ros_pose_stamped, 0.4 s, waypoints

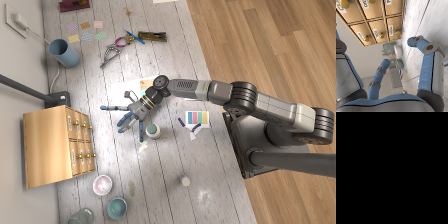R 176 651 824, -51 85 -15, -65 -49 -58, 126, tips 0 -102 102, 44 0 123, 0 99 106, -14 0 123. Camera 61 505 1447, 21 -7 -97, -23 -97 2
pose: {position: {x: 0.1761, y: 0.6509, z: 0.8241}, orientation: {x: -0.742, y: 0.151, z: 0.440, w: 0.482}}
gripper: {position: 0.1261}
thumb: {thumb_x: 0.0000, thumb_y: -0.1024, thumb_z: 0.1020}
index: {index_x: 0.0440, index_y: 0.0000, index_z: 0.1234}
middle: {middle_x: 0.0000, middle_y: 0.0991, middle_z: 0.1058}
ring: {ring_x: -0.0140, ring_y: 0.0000, ring_z: 0.1231}

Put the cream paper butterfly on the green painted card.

pose: {position: {x: 0.2138, y: 0.6868, z: 0.8224}, orientation: {x: -0.715, y: 0.253, z: 0.364, w: 0.541}}
thumb: {thumb_x: 0.0000, thumb_y: -0.1020, thumb_z: 0.1020}
index: {index_x: 0.0443, index_y: 0.0000, index_z: 0.1235}
middle: {middle_x: 0.0000, middle_y: 0.1000, middle_z: 0.1046}
ring: {ring_x: -0.0135, ring_y: 0.0000, ring_z: 0.1228}
